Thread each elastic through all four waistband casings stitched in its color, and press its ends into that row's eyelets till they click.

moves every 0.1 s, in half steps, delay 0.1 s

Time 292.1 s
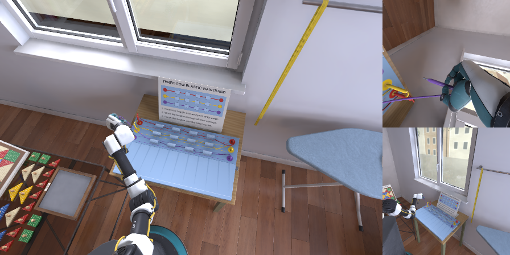C561 R404733396509557581401500511000t518535606i519555608m507545563r490543556l478542551e452721284

R511522497507496500500
R518552492512494500500
R525572489513492501500
R525582484513490501500
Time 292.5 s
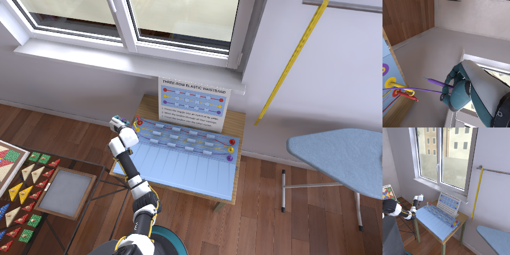C561 R407740396506552585400500507000t518535606i519555608m507545563r490543556l478542551e455723282

R521578484513492501500
R513568482510496499500
R506556482
R501536487
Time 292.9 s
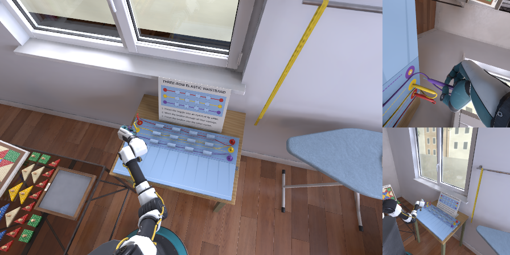C561 R411757393502546589400499503000t518535606i519555608m507545563r490543556l478542551e461727277

R499522490500498500500
R500508493
hold
hold
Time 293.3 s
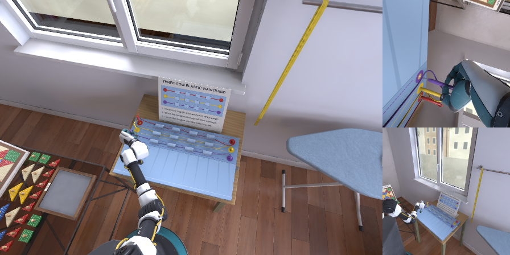C561 R411762392501546589400499502000t518535606i519555608m507545563r490543556l478542551e461728275

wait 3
R498498499
R498502499
R499504497
R499504497
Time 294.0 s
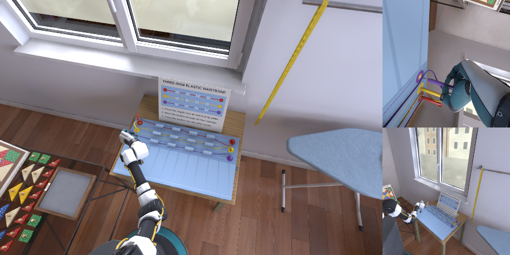C561 R411762392501546589400499502000t518536606i519555608m507545563r490543556l478542551e461727276

R499504497
R499502497
R499502497
R499502497
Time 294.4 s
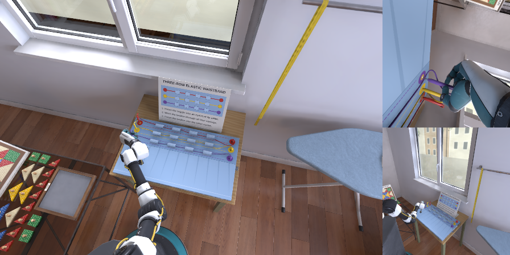C561 R411764392501546589400499502000t518535606i519555608m507545563r490543556l478542551e460727276

R499502497
R500502496
R500502496
hold
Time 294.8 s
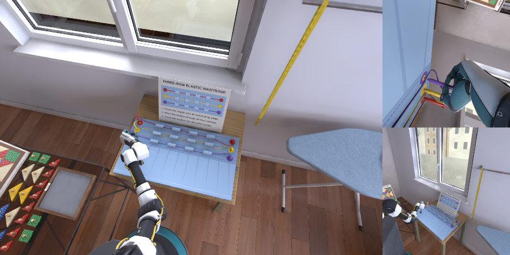C561 R411765392501546589400499502000t518536606i519555608m507545563r490543556l478542551e460727276

Rt501508497i502492496
Rt501509496i502490495
Rt501512494i502488493
R502504497t502517490i503482488r500500501
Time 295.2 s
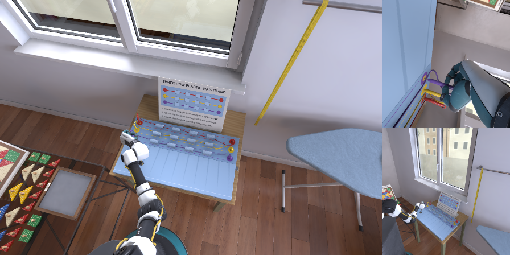C561 R411765392501546589400499502000t518536606i519555608m507545563r490543556l478542551e460727276

R503508495t503520487i504480485
R504512493
R503514495r500500499
R502514497
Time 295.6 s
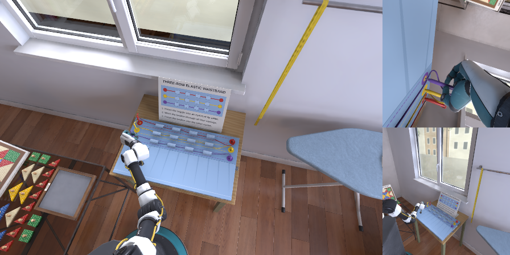C561 R411766392501545589400499502000t517536606i519555608m507545563r490543556l478542551e460727276

R501516494
R501518494
R503520495
R503520495
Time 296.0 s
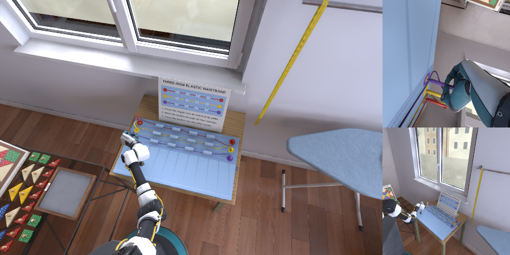C561 R411767392501545589400499502000t517536606i519555609m507545563r490543556l478542551e460727276

hold
R503512495
R503506495
R501504494
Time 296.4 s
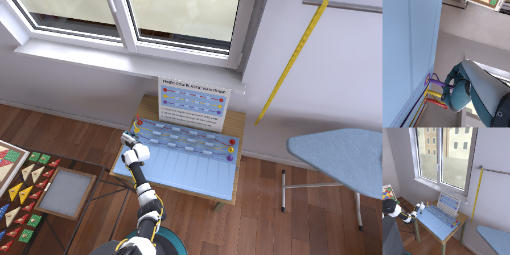C561 R411767392501545589400498502000t516537606i519555609m507545563r490543556l478542551e460727276

R501504494498500499500
hold
hold
R503512495
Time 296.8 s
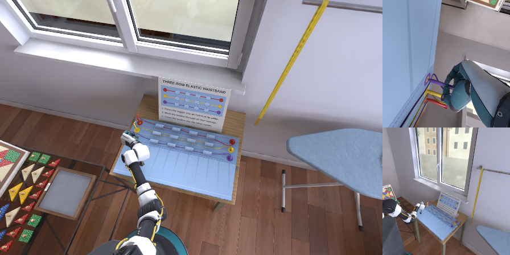C561 R411767392501545589400498502000t516537606i519555609m507545563r490543556l478542551e460727276

R503518495
R503522495
R501524494
R501522494
